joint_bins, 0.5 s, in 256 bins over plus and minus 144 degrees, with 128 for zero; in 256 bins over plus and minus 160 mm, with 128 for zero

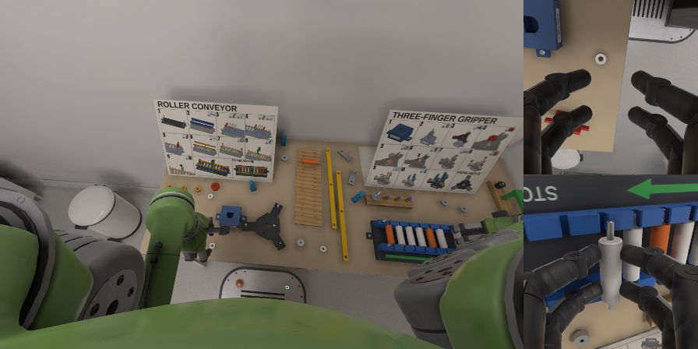R joints 66 36 19 31 141 130 -22, 310 -625 71, 0 33 -94, 1 94 33, 13, tips 19 -14 146, 18 15 146, -18 15 146, -18 -15 146. L joints -7 -62 47 129 64 -152 74, 216 179 161, 0 0 -100, -100 -6 0, 33, tips 18 25 146, 18 -25 147, -18 -25 147, -18 25 147. Torso joints 765. Base. Camera 95 3 813, 47 4 -88, 8 -100 0

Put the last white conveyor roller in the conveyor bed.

128 131 123 127 131 122 131 0 128 128 128 128 128 128 128 128 128 128 128 128 128 128 128 128 128 128 128 67 128 128 128 128 128 128 128 128 128 128 128 128 128 128 128 128
